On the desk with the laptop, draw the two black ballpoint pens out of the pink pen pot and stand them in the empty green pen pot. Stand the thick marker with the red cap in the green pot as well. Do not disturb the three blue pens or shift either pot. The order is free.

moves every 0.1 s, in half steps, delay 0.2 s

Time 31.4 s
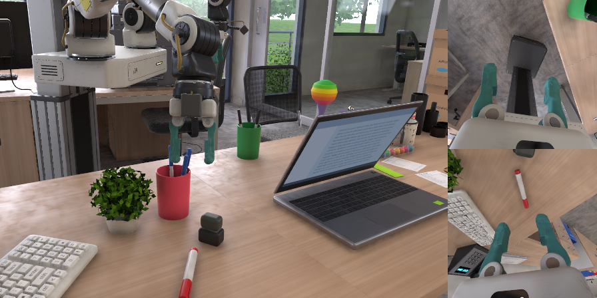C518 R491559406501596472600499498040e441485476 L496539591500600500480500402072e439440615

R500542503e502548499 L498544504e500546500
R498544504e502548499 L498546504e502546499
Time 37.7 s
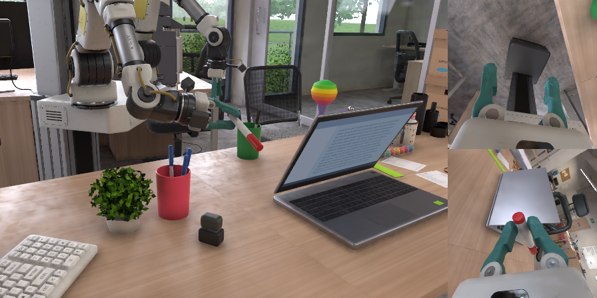C518 R511553470591521537532408475015e434484495 L496567591500600500480500402072e438469615

R511490585536448530500
R511490585533450535500
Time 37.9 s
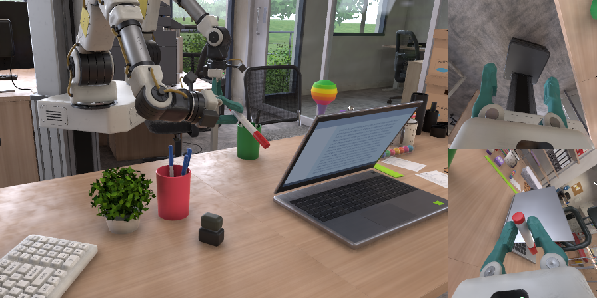C518 R513552478581521555543415470015e437486494 L496567591500600500480500402072e438469615

R514490585526452540500
R513490583523452543500
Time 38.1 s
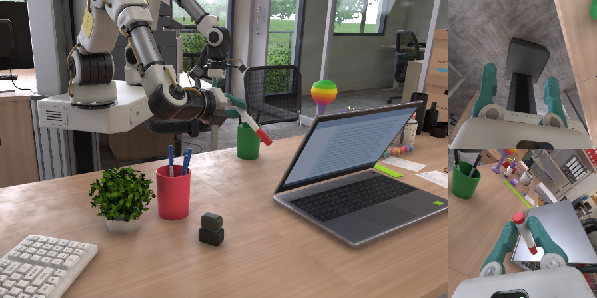C518 R514551487568521571557424468015e440488494 L496567591500600500480500402072e438469615

R510490583520454546500
R509490584516454550500
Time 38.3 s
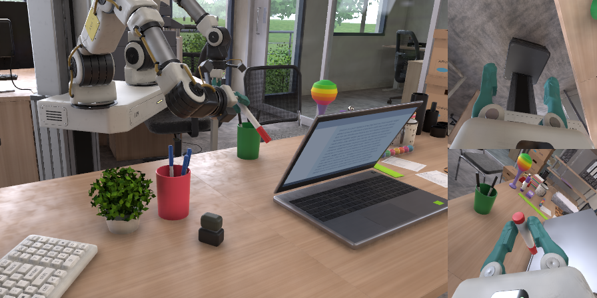C518 R516550495552522583572436472015e444490495 L496567591500600500480500402072e438469615

R510488586513456552500
R512488592508458553500
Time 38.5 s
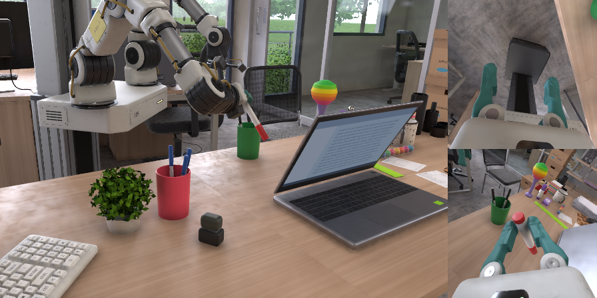C518 R517549503534523591585451480015e449493497 L496567591500600500480500402072e438469615

R514488603504462551500
R516486612500466547500
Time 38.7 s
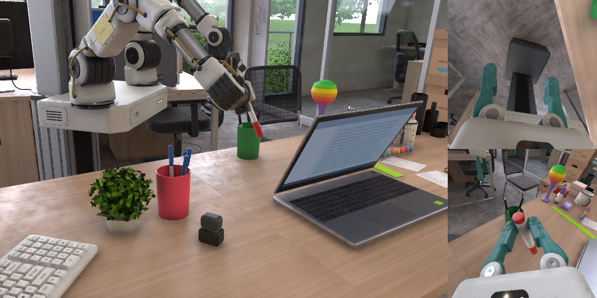C518 R518548511516524596594468492015e454495499 L496567591500600500480500402072e438469615

R518486611500474537500
R516486602499484524500e526512533
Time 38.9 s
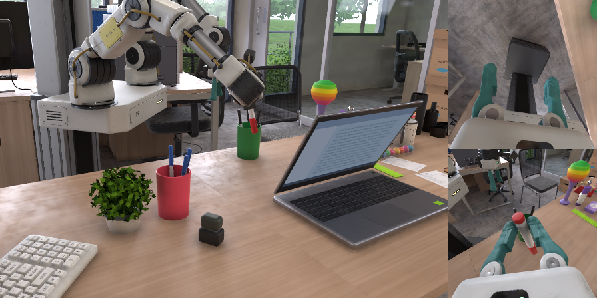C518 R520547521499524597599485505015e459498503 L496567591500600500480500402072e438469615

R513488581500492513500
R508490553
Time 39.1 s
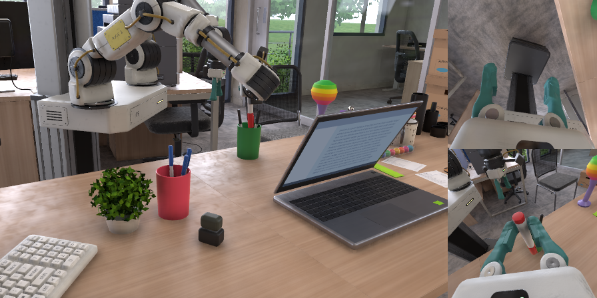C518 R522546532488523596599497513015e462499507 L496567591500600500480500402072e438469615

R504494526500500500500
R501498510
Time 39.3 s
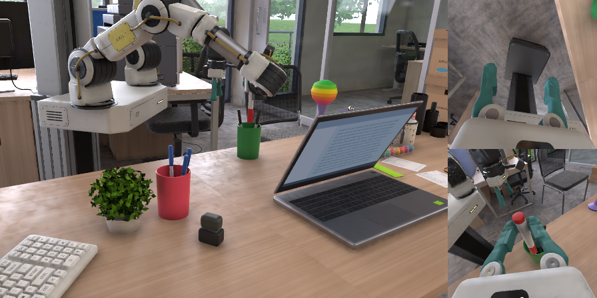C518 R523545540485523596599500516015e462499509 L496567591500600500480500402072e437469615

hold
hold
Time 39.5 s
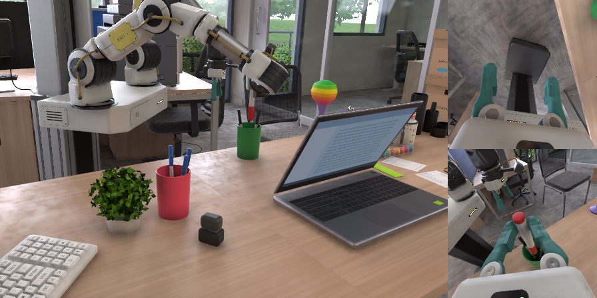C518 R524545542485523596599500516015e463499510 L496567591500600500480500402072e438469615

hold
hold
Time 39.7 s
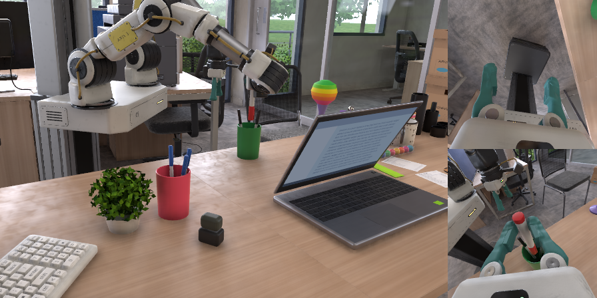C518 R524545542485523596599500516015e463499510 L496567591500600500480500402072e438469615

hold
R497498500
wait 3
R497514500498500501500
R497532500
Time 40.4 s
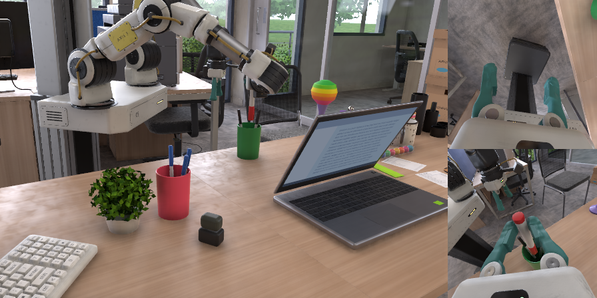C518 R524545541485523596599500516015e462499509 L496567591500600500480500402072e438469615

R497558500497500500500
R497576500496498498500
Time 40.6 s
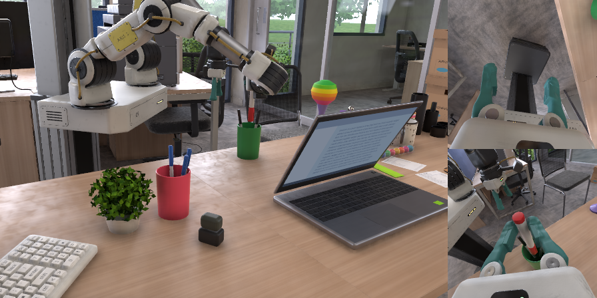C518 R524548541485523596599501516015e463500509 L496567591500600500480500402072e438469615

R498590501
R498590501497500500500
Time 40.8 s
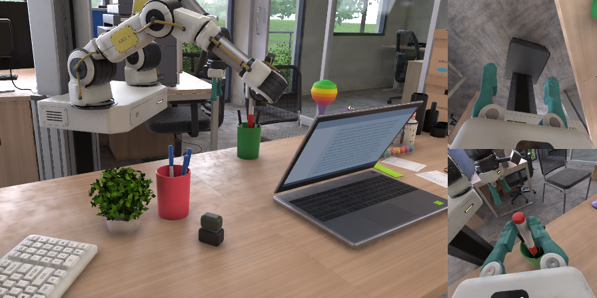C518 R524555541484524596599501516015e465503509 L496567591500600500480500402072e438469615

R498576501
R497558500
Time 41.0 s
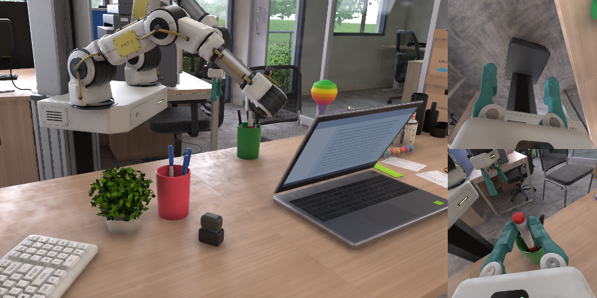C518 R524564541484524596599501517015e468508509 L496567591500600500480500402072e438469615

R497536500
R498520501500500500518
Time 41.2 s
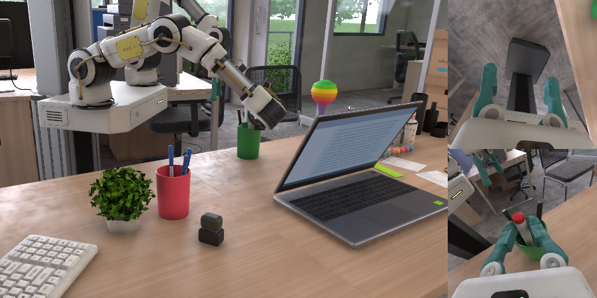C518 R524571541484525596599501516015e469512508 L496567591500600500480500402072e437469615

hold
hold
